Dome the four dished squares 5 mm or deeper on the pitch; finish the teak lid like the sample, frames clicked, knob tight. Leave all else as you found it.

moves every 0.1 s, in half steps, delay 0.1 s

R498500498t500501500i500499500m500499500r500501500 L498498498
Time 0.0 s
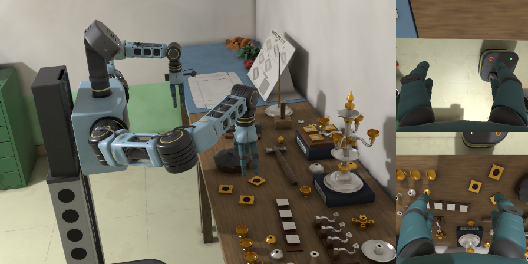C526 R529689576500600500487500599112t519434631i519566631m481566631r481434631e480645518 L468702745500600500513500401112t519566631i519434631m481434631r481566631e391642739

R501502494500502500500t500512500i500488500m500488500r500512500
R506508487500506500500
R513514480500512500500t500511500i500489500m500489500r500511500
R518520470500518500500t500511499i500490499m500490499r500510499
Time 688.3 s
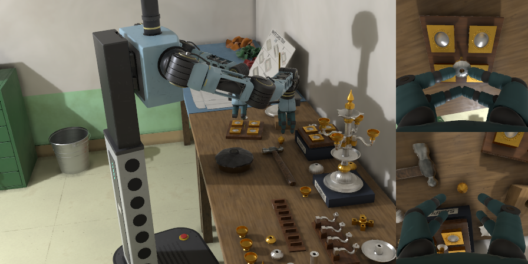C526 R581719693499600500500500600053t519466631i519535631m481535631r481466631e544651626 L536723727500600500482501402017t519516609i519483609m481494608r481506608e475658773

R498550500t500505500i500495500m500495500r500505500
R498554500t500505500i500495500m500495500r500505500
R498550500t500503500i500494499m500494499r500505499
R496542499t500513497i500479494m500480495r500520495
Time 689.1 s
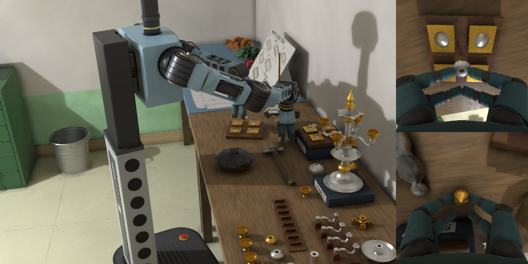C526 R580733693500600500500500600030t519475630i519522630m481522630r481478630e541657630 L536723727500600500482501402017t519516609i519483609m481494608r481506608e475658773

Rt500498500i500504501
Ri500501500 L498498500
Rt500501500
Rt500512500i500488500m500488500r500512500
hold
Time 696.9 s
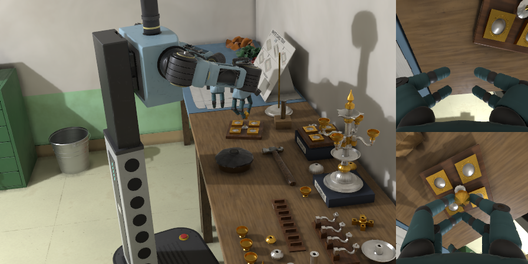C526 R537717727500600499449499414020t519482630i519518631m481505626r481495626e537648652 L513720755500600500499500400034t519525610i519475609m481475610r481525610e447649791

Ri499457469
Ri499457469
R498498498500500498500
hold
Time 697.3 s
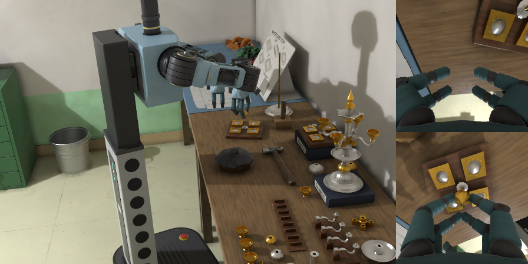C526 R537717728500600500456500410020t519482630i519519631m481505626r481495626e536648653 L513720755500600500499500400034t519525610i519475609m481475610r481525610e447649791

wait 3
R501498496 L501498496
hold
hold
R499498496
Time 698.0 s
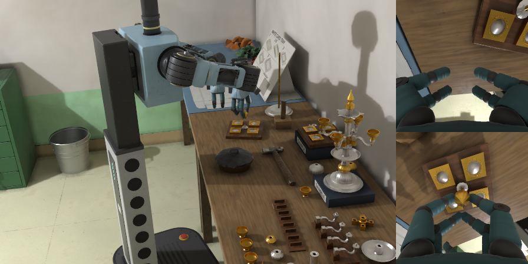C526 R537717728500600500456500410020t519482630i519519631m481505626r481495626e536648653 L513720755500600500499500400034t519525610i519475609m481475610r481525610e447649790

hold
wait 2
R498516498
R498530498
R496538497502500500500
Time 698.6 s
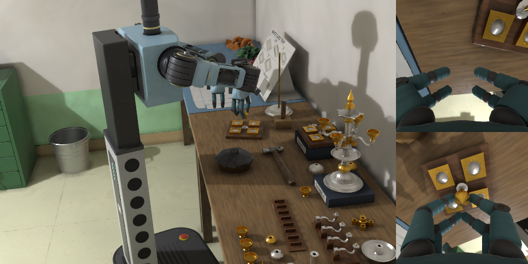C526 R537718728500600500456500410020t519482630i519519631m481505626r481495626e536648653 L513720755500600500499500400034t519525610i519475609m481475610r481525610e447649790

R499534496e493510505
R499522496
hold
R498502498500500500500
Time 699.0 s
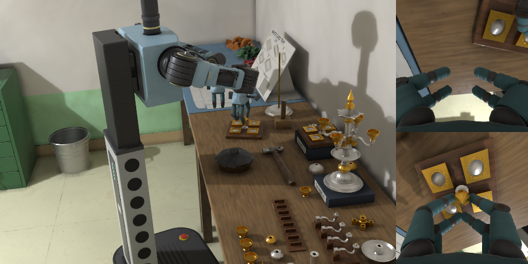C526 R536724728500600500456500410020t519482630i519519631m481505626r481495626e535650653 L513720755500600500499500400034t519525610i519475609m481475610r481525610e447649790

hold
hold
hold
R492498499
R486498502
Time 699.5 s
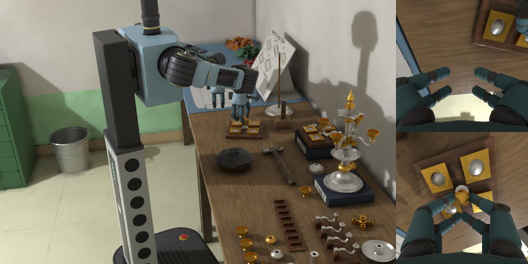C526 R536724728500600500456500410020t519482630i519519631m481505626r481495626e535650654 L513720755500600500499500400034t519525610i519475609m481475610r481525610e447649790

R486498502
hold
R496498499
hold
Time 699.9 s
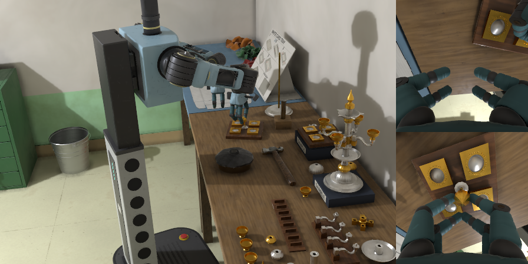C526 R535724729500600500456500410020t519482630i519519631m481505626r481495626e534650654 L513720755500600500499500400034t519525610i519475609m481475610r481525610e447649790

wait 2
R498502498
R498506498
R498508498
R498508498
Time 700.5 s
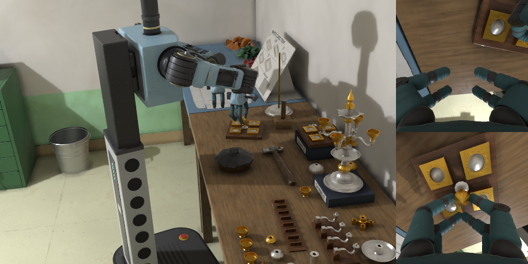C526 R535725729500600500456500410020t519482630i519519631m481505626r481495626e534650654 L513720755500600500499500400034t519525610i519475609m481475610r481525610e447649790

hold
R501506496
R501498496
hold
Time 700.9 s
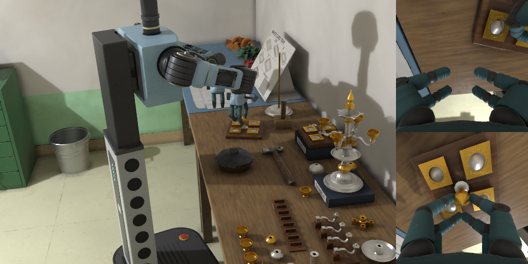C526 R534725729501600500456500410020t519482630i519518630m481505626r481495626e533651655 L513720755500600500499500400034t519525610i519475609m481475610r481525610e447649790

hold
hold
hold
hold
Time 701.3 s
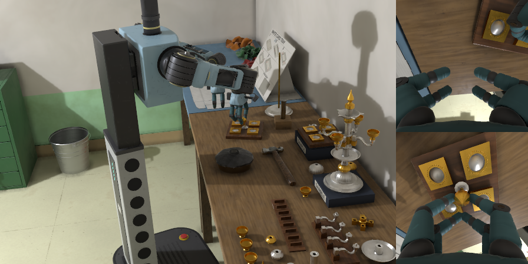C526 R535725729500600500456500410020t519482630i519518630m481505626r481495626e534650655 L513720755500600500499500400034t519525610i519475609m481475610r481525610e447649790

hold
R500502498
hold
R498504498
hold
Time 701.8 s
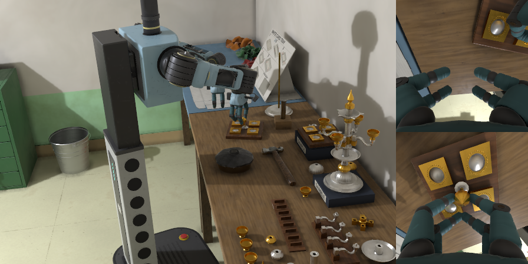C526 R535725729500600500456500410020t519482630i519518630m481505626r481495626e534650655 L513720755500600500499500400034t519525610i519475609m481475610r481525610e447649790

R501502496
R501500496
R503498496
R500500498
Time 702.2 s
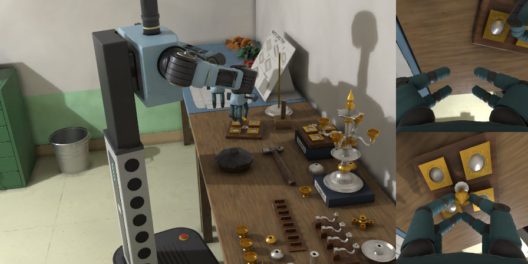C526 R535725729500600500456500410020t519482630i519518630m481505626r481495626e534650655 L513720755500600500499500400034t519525610i519475609m481475610r481525610e447649790

R499498496
R496498497
hold
R496502497
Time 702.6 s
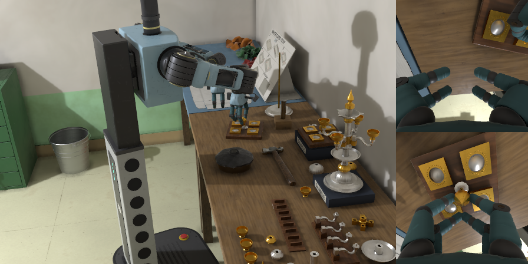C526 R535725729500600500456500410020t519482630i519518630m481505626r481495626e534650654 L513720755500600500499500400034t519525610i519475609m481475610r481525610e447649790

hold
hold
R498504498
hold
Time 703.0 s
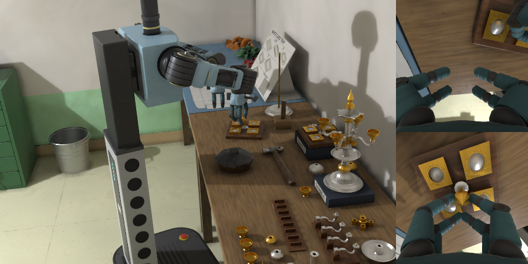C526 R534725729500600500456500410020t519482630i519518630m481505626r481495626e534651654 L513720755500600500499500400034t519525610i519475609m481475610r481525610e447649790

hold
R498500498
R500498498
R500500498
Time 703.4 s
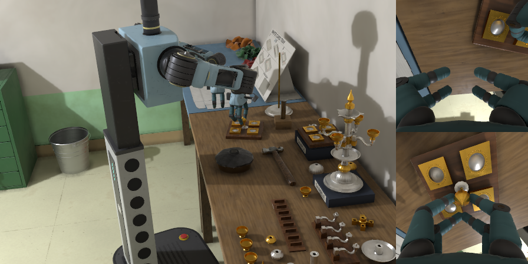C526 R534725729501600500456500410020t520482630i519518630m481505626r481495626e533651655 L513720755500600500499500400034t519525610i519475609m481475610r481525610e447649790

R500502498t499528486i501457468
R498504498
Ri501457468
Ri501457469
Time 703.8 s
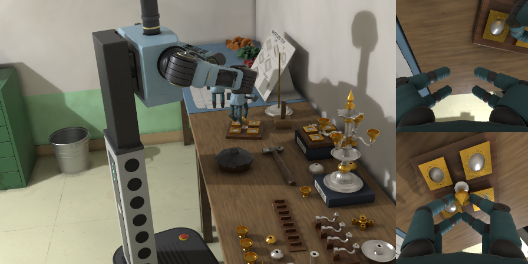C526 R534725729500600500456500410020t519482630i519518630m481505626r481495626e533651655 L513720755500600500499500400034t519525610i519475609m481475610r481525610e447649790

R502502500
hold
R500502498
hold
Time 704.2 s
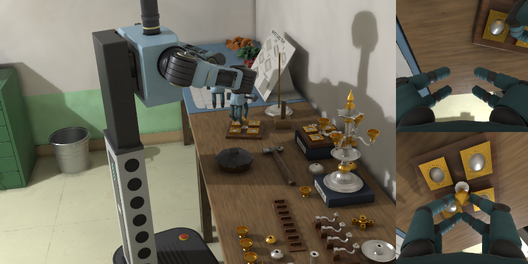C526 R535725729500600500456500410020t519482630i519518630m481505626r481495626e533651655 L513720755500600500499500400034t519525610i519475609m481475610r481525610e447649790

hold
hold
hold
R505500497
R505500495
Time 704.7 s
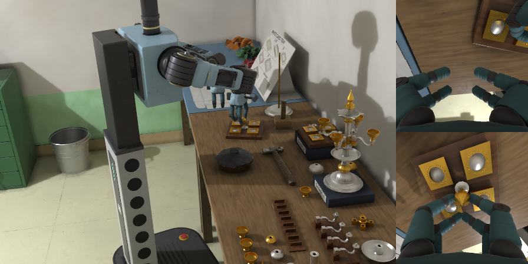C526 R534725729500600500456500410020t519482630i519518630m481505626r481495626e533651655 L513720755500600500499500400034t519525610i519475609m481475610r481525610e447649790

R503500494
R501498494
hold
R499498494
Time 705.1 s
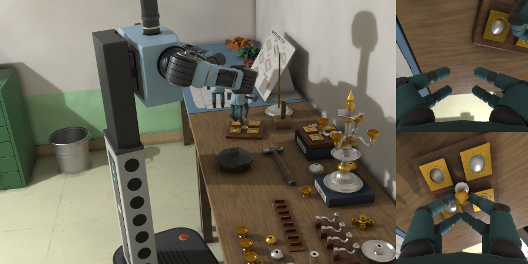C526 R535725729500600500456500410020t519482630i519518630m481505626r481495626e534651654 L513720755500600500499500400034t519525610i519475609m481475610r481525610e447649790

R495496495
R495498495
R496500497
R498504498
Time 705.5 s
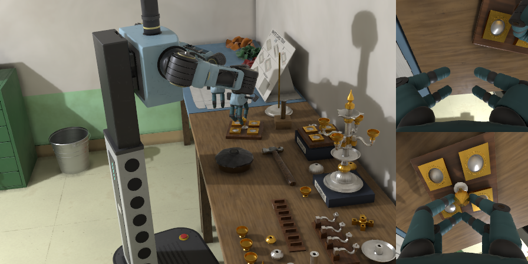C526 R535725728500600500456500410020t519482630i519518630m481505626r481495626e534651654 L513720755500600500499500400034t519525610i519475609m481475610r481525610e447649790

R498504498
R498506498
hold
R500504498
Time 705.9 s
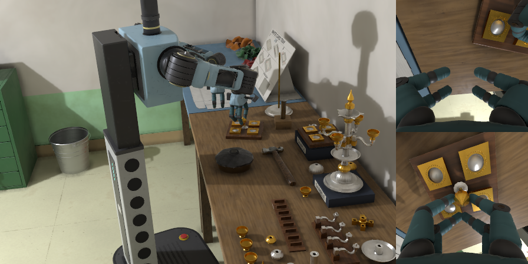C526 R534725728500600500456500410020t519482630i519518630m481505626r481495626e534651654 L513720755500600500499500400034t519525610i519475609m481475610r481525610e447649790

R500500498
R498500498
hold
R496504497
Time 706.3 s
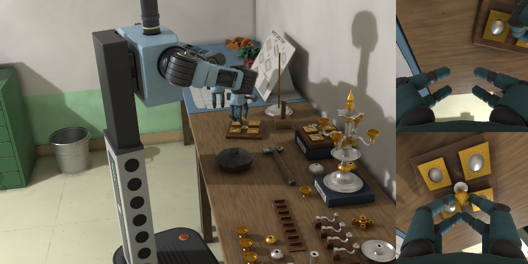C526 R534725729500600500456500410020t519482630i519518630m481505626r481495626e534651654 L513720755500600500499500400034t519525610i519475609m481475610r481525610e447649790

hold
R498506498
R498504498
R496502499
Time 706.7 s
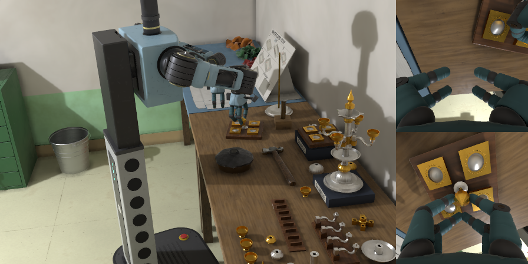C526 R534725729501600500456500410020t519482630i519518630m481505626r481495626e534651654 L513720755500600500499500400034t519525610i519475609m481475610r481525610e447649790

R498500500
R498502500
hold
R498504498
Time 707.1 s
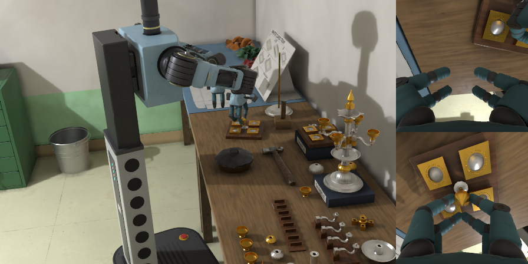C526 R534725729501600500456500410020t519482630i519518630m481505626r481495626e534651654 L513720755500600500499500400034t519525610i519475609m481475610r481525610e447649790

hold
R498502500
R500500502
hold
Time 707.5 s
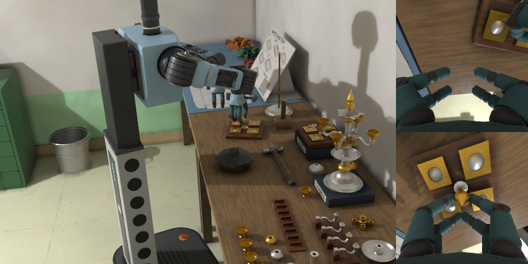C526 R534725729501600500456500410020t519482630i519518630m481505626r481495626e533651654 L513720755500600500499500400034t519525610i519475609m481475610r481525610e447649790

R500502500
R500504498
R501506496
hold
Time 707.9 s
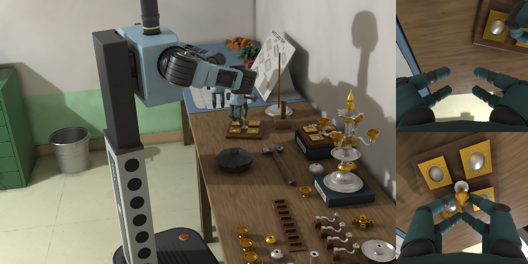C526 R534725729500600500456500410020t519482630i519518630m481505626r481495626e533651655 L513720755500600500499500400034t519525610i519475609m481475610r481525610e447649790

R500502500
R502502500
hold
hold
R501504496
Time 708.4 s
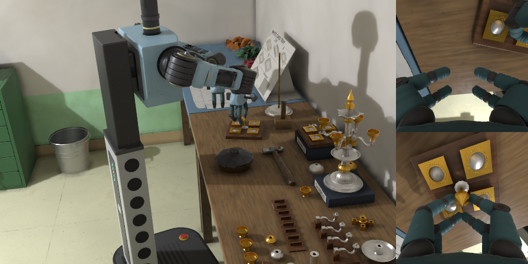C526 R534725729500600500456500410020t519482630i519518630m481505626r481495626e533651655 L513720755500600500499500400034t519525610i519475609m481475610r481525610e447649790

hold
R500502498
R504500501
R506500501
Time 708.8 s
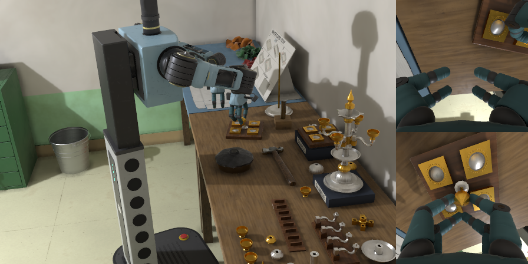C526 R534725729500600500456500410020t519482630i519518630m481505626r481495626e533651655 L513720755500600500499500400034t519525610i519475609m481475610r481525610e447649790

R506498501
R504496499
R503498496
R501498496
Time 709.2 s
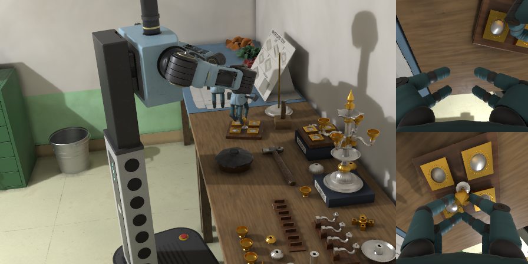C526 R535725730500600500456500410020t519482630i519518630m481505626r481495626e533651655 L513720755500600500499500400034t519525610i519475609m481475610r481525610e447649790

R499496494
R499498494
R501500496
R500504498
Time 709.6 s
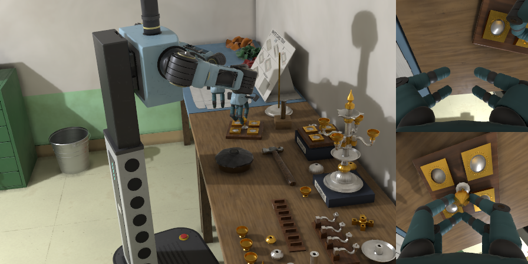C526 R535725729500600500456500410020t519482630i519518630m481505626r481495626e533651655 L513720755500600500499500400034t519525610i519475609m481475610r481525610e447649790

R498504498
R498506498
hold
R499504496
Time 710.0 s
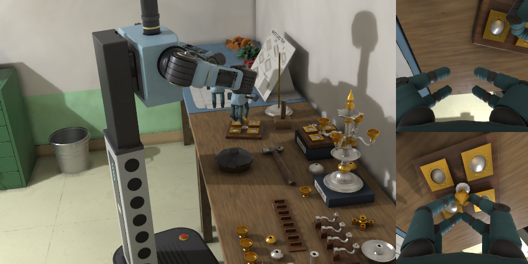C526 R535725729500600500456500410020t519482630i519518630m481505626r481495626e533651655 L513720755500600500499500400034t519525610i519475609m481475610r481525610e447649790

R499500494
R501500494
R501500494
R497498492
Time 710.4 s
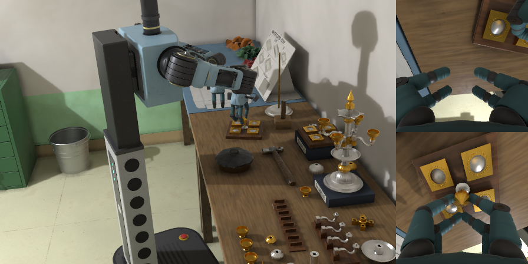C526 R535725729500600500456500410020t519482630i519518630m481505626r481495626e533651655 L513720755500600500499500400034t519525610i519475609m481475610r481525610e447649790

hold
R497498492
R497496493
R497498495
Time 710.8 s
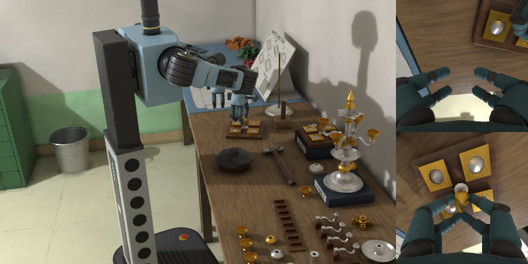C526 R535725728500600500456500410020t519482630i519518630m481505626r481495626e534651654 L513720755500600500499500400034t519525610i519475609m481475610r481525610e447649790

R496500497
R496504497
R498504498
R498506498
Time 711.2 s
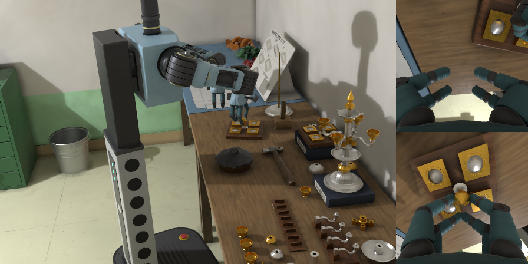C526 R535725728500600500456500410020t519482630i519518630m481505626r481495626e534651653 L513720755500600500499500400034t519525610i519475609m481475610r481525610e447649790

R500506498
R500504498
R500500498
R498500498
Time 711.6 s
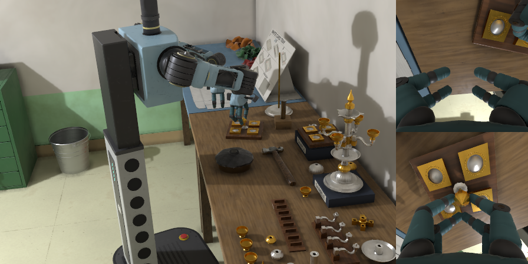C526 R535725728501600500456500410020t519482630i519518630m481505626r481495626e534651654 L513720755500600500499500400034t519525610i519475609m481475610r481525610e447649790

hold
R496498499
R494498499
hold
